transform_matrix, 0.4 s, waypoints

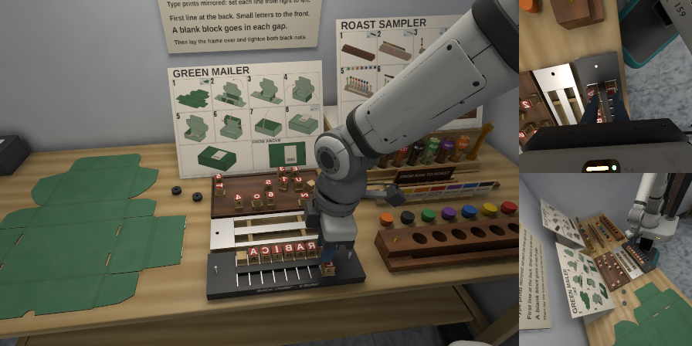R 396 -34 75, 0 0 -100, -77 64 0, 25. Base. Camera 225 261 521, 60 -49 -63, -64 -77 -1
matrix: -0.636 -0.772 0.003 0.396 -0.772 0.636 -0.002 -0.034 0.000 -0.003 -1.000 0.075; gripper: 0.025
base: 0.000 0.000 0.000

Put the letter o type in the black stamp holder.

matrix: -0.965 -0.263 -0.001 0.493 -0.263 0.965 -0.003 -0.040 0.002 -0.003 -1.000 0.076
